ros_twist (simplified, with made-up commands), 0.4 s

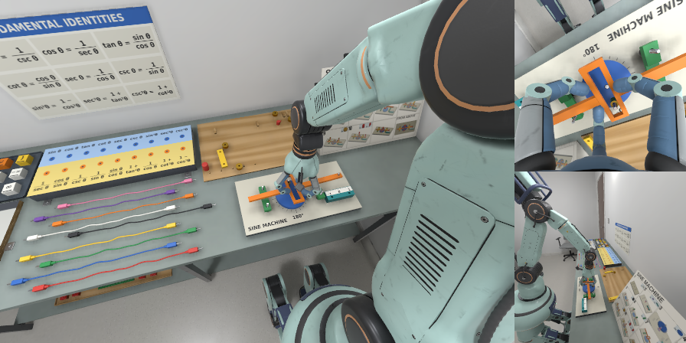R 309 6 76, -18 4 -98, 82 56 -13, 39, tips 0 -26 133, 28 12 133, -23 10 132. Base. Camera 45 194 635, 53 -13 -84, -24 -97 0

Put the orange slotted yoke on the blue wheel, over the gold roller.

twist: {linear: {x: 0.001, y: -0.003, z: -0.026}, angular: {x: 0.09, y: 0.11, z: -0.03}}
gripper: {position: 0.023}
thumb: {thumb_x: 0.000, thumb_y: 0.000, thumb_z: 0.000}
index: {index_x: -0.001, index_y: 0.003, index_z: 0.000}
middle: {middle_x: 0.000, middle_y: 0.000, middle_z: 0.000}
cmd_vel: {linear: {x: 0.000, y: 0.000}, angular: {z: 0.000}}
